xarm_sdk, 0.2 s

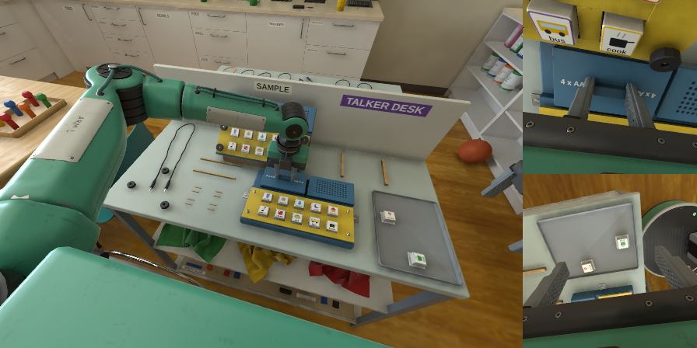R 439 -373 212, -1 0 -100, -100 0 1, 110. L 567 59 52, 0 0 -100, 1 -100 0, 39. Base. Camera 129 19 570, 63 17 -76, 26 -97 0
right.set_servo_cartesian([439.5, -373.0, 211.9, 179.7, 0.2, -89.8])
right.set_gripper_position(850)
left.set_servo_cartesian([567.1, 59.5, 52.4, -180.0, -0.1, 0.5])
left.set_gripper_position(300)
base.move(0.0, 0.0, 0.0)

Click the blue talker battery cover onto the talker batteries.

right.set_servo_cartesian([439.5, -373.1, 211.5, 179.6, 0.2, -89.8])
left.set_servo_cartesian([566.1, 60.2, 37.9, -179.9, -0.1, 0.5])
left.set_gripper_position(234)
base.move(0.0, 0.1, 0.0)
